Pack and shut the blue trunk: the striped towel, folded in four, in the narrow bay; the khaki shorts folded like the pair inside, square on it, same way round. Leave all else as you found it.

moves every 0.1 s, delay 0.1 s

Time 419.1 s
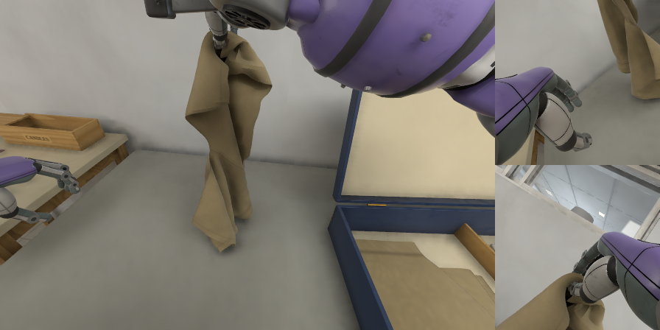C536 R487510354486571569485429569003t516541623i521560624m504559625r487556622e570517291 L410573318513594531464534413046t515483624i521423625m504423625r488423622e375523212 E503536

hold
hold
hold
hold
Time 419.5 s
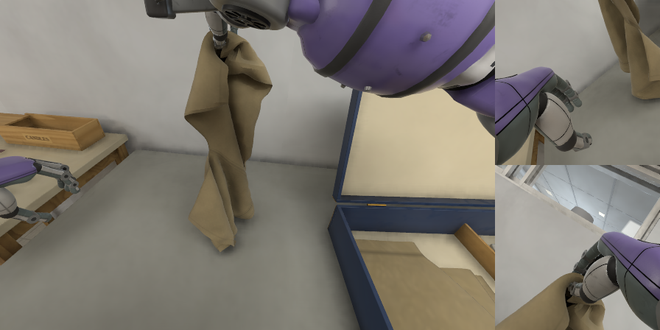C536 R487510354486571569485429569003t516541623i521560624m504559625r487556622e570517291 L410573318513594531464534413046t515483624i521423625m504423625r488423622e375523212 E503536

hold
hold
hold
hold
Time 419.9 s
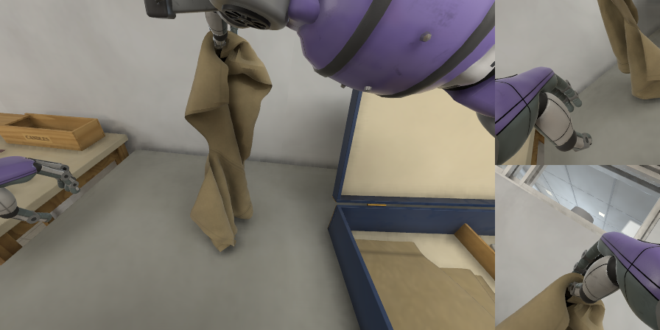C536 R487510354486571569485429569003t516541623i521560624m504559625r487556622e570517291 L410573318513594531464534413046t515483624i521423625m504423625r488423622e375523212 E503536

hold
hold
hold
hold
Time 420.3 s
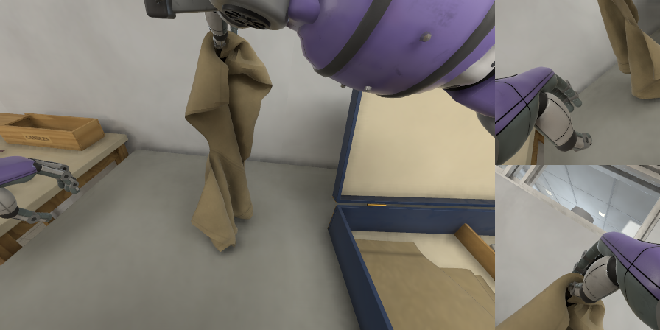C536 R487510354486571569485429569003t516541623i521560624m504559625r487556622e570517291 L410573318513594531464534413046t515483624i521423625m504423625r488423622e375523212 E503536

hold
hold
hold
hold
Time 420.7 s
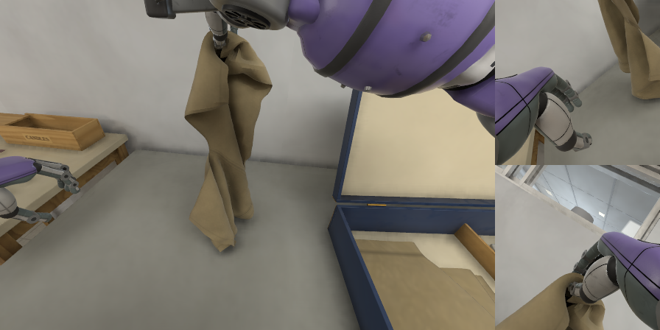C536 R487510354486571569485429569003t516541623i521560624m504559625r487556622e570517291 L410573318513594531464534413046t515483624i521423625m504423625r488423622e375523212 E503536

hold
hold
hold
R500491501501500501500
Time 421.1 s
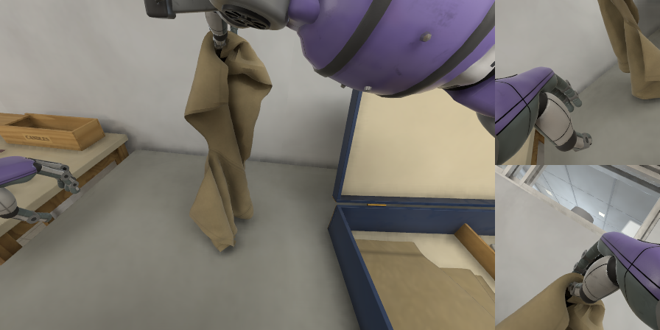C536 R487510354486571569485429569003t516541623i521560624m504559625r487556622e570517291 L410573318513594531464534413046t515483624i521423625m504423625r488423622e375523212 E503536

R500483502503500501500
R500480502504500501500
R500480502503500501500
R500480503503500501500
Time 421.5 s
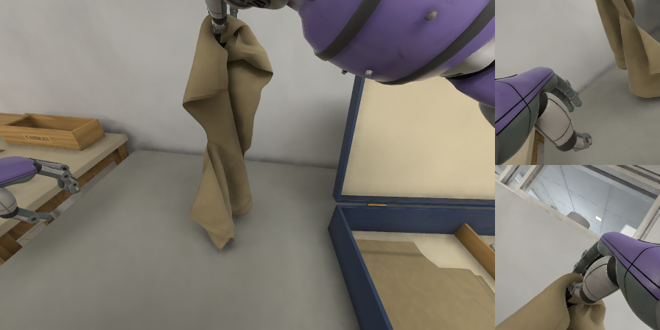C536 R487502355485568572486426566003t516541623i521560624m504559625r487556622e569514291 L410573318513594531464534413046t515483624i521423625m504423625r488423622e375523212 E503536

R500480503504500501500e500490497
R500481502504500501500
R501480502503500501500
R500481503503500500500
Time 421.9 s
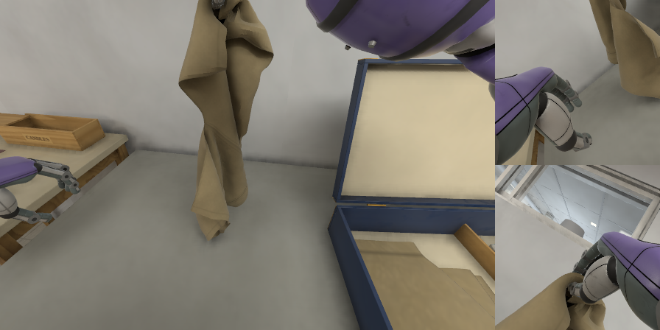C536 R487495356484564575487423563003t516541623i521560624m504559625r487556622e568511290 L410573318513594531464534413046t515483624i521423625m504423625r488423622e375523212 E503536

R500480503504500501500
R501480502504500501500
R501480502503500501500
R500481502503500501500
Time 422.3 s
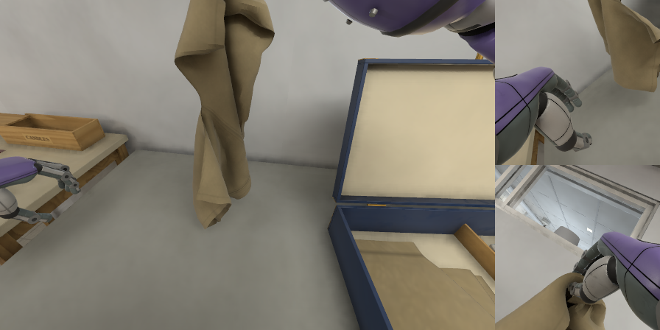C536 R488486358483560578488420559004t516541623i521560624m504559625r487556622e567509290 L410573318513594531464534413046t515483624i521423625m504423625r488423622e375523212 E503536

R500482502504500501500
R500488502
Rm500497499
hold
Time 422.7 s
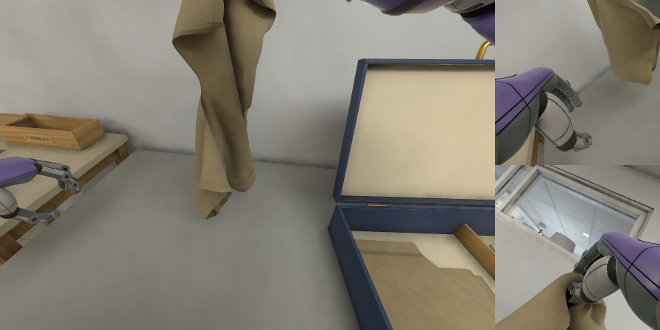C536 R488480359483557580488418556004t516541623i521560624m504559625r487556622e565507289 L410573318513594531464534413046t515483624i521423625m504423625r488423622e375523212 E503536

hold
hold
hold
hold
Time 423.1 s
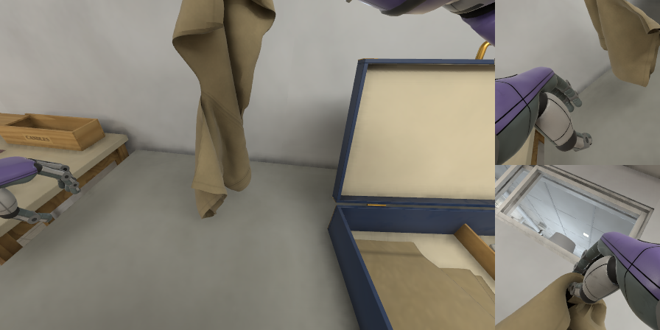C536 R488480359483557580488418556004t516541623i521560624m504559625r487556622e565507289 L410573318513594531464534413046t515483624i521423625m504423625r488423622e375523212 E503536

hold
hold
hold
hold
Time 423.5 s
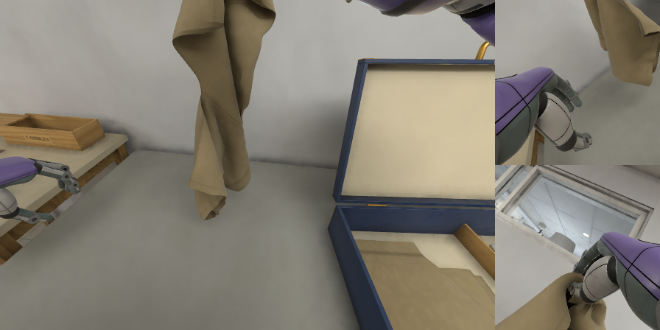C536 R488481359483557580489418556004t516541623i521560624m504559625r487556622e565507289 L410573318513594531464534413046t515483624i521423625m504423625r488423622e375523212 E503536

hold
hold
hold
hold
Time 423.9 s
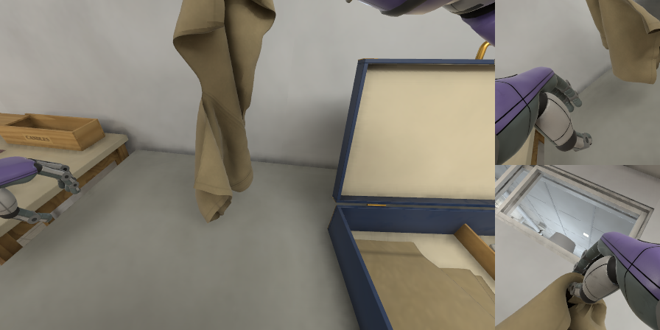C536 R488481359483557580489418556004t516541623i521560624m504559625r487556622e565507289 L410573318513594531464534413046t515483624i521423625m504423625r488423622e375523212 E503536

hold
hold
hold
hold
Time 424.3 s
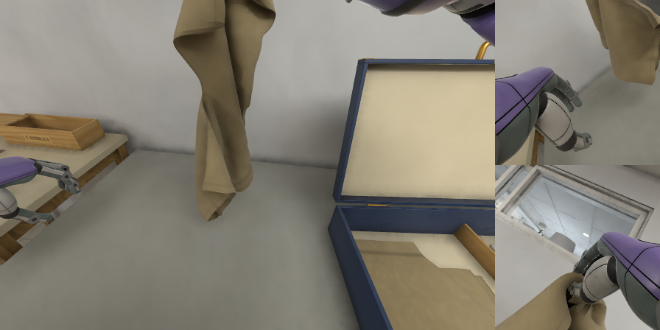C536 R488481359483557580489418556004t516541623i521560624m504559625r487556622e565507289 L410573318513594531464534413046t515483624i521423625m504423625r488423622e375523212 E503536

hold
hold
hold
hold
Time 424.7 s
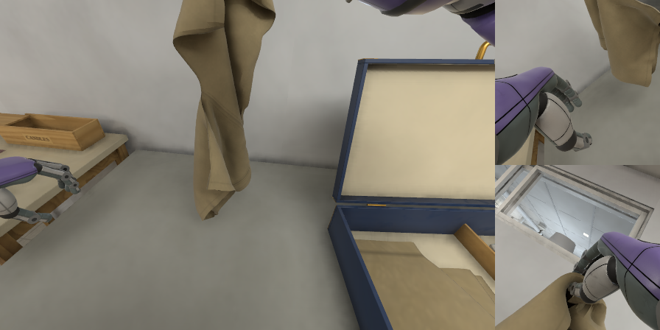C536 R488481359483557580489418556004t516541623i521560624m504559625r487556622e565507289 L410573318513594531464534413046t515483624i521423625m504423625r488423622e375523212 E503536

hold
hold
hold
hold
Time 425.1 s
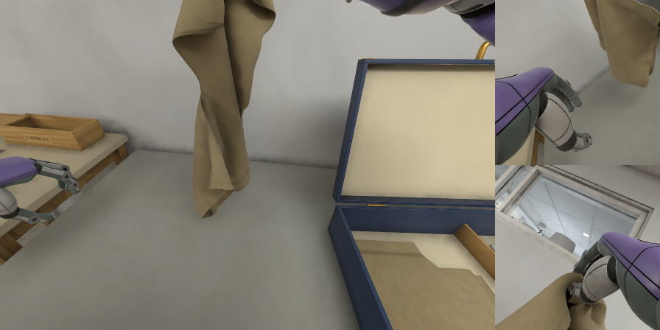C536 R488481359483557580489418556004t516541623i521560624m504559625r487556622e565507289 L410573318513594531464534413046t515483624i521423625m504423625r488423622e375523212 E503536

hold
hold
hold
hold
